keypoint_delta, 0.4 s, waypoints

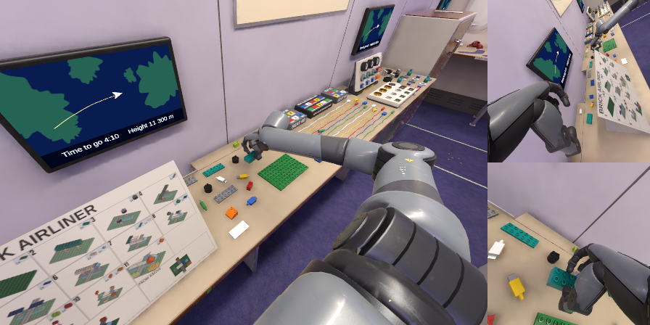R 37 540 644, 1 100 -1, -54 1 84, 15, tips 17 24 109, 26 66 109, 6 45 63, -14 43 56. L -530 184 68, -1 100 0, -25 0 -97, 25, tips 18 -18 107, 27 -75 109, 6 -44 75, -13 -40 67. Base. Head -40 42. Camera 1384, 0 67 74, 100 0 0

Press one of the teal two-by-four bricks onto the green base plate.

R595508460496498505511499480t502519491i499481490m500500500r500500500 L500500500498500495500500504t500500500i500500499m500501500r500501500 B500500500 E500500
